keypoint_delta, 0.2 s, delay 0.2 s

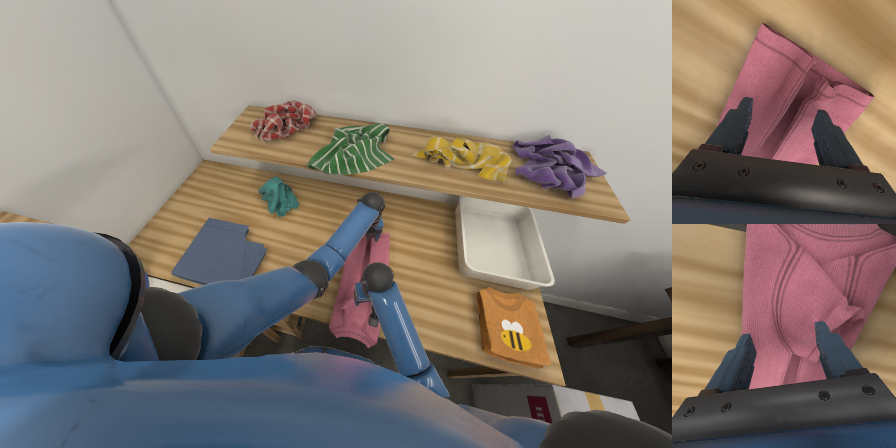R 108 766 229, 2 100 5, -99 2 -11, 69. L 122 781 477, 2 100 3, 99 -2 10, 69. Base. Camera 1610, 0 82 57, 100 0 0

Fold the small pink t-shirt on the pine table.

R538494555490498526513502485 L480496498490497527512501487 B500500500
